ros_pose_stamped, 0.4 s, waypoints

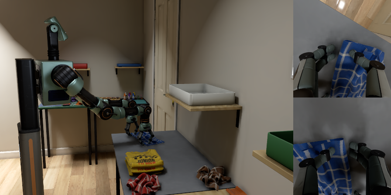R 618 -110 778, 4 1 -100, -99 12 -4, 32, tips 0 -25 145, 12 24 146, -12 24 147. L 621 114 777, 4 -1 -100, 99 13 4, 32, tips 0 25 146, 12 -24 146, -12 -23 146. Base. Camera -197 -1638 1413, 47 87 -18, 88 -47 1
right_pose: {position: {x: 0.6181, y: -0.1101, z: 0.7775}, orientation: {x: -0.663, y: 0.749, z: -0.010, w: 0.021}}
right_gripper: {position: 0.0321}
right_thumb: {thumb_x: 0.0000, thumb_y: -0.0252, thumb_z: 0.1452}
right_index: {index_x: 0.0115, index_y: 0.0238, index_z: 0.1462}
right_middle: {middle_x: -0.0115, middle_y: 0.0240, middle_z: 0.1465}
left_pose: {position: {x: 0.6210, y: 0.1143, z: 0.7775}, orientation: {x: 0.661, y: 0.750, z: 0.009, w: 0.020}}
left_gripper: {position: 0.0320}
left_thumb: {thumb_x: 0.0000, thumb_y: 0.0253, thumb_z: 0.1456}
left_index: {index_x: 0.0115, index_y: -0.0241, index_z: 0.1462}
left_middle: {middle_x: -0.0115, middle_y: -0.0235, middle_z: 0.1462}
base: {forward: 0.0000, left: 0.0000, turn_left: 0.000}

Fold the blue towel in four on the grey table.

right_pose: {position: {x: 0.6228, y: -0.1105, z: 0.7761}, orientation: {x: -0.662, y: 0.749, z: -0.010, w: 0.020}}
right_gripper: {position: 0.0195}
right_thumb: {thumb_x: 0.0000, thumb_y: -0.0185, thumb_z: 0.1452}
right_index: {index_x: 0.0115, index_y: 0.0177, index_z: 0.1462}
right_middle: {middle_x: -0.0115, middle_y: 0.0160, middle_z: 0.1466}
left_pose: {position: {x: 0.6255, y: 0.1150, z: 0.7757}, orientation: {x: 0.661, y: 0.750, z: 0.010, w: 0.022}}
left_gripper: {position: 0.0178}
left_thumb: {thumb_x: 0.0000, thumb_y: 0.0169, thumb_z: 0.1456}
left_index: {index_x: 0.0115, index_y: -0.0173, index_z: 0.1468}
left_middle: {middle_x: -0.0115, middle_y: -0.0161, middle_z: 0.1468}
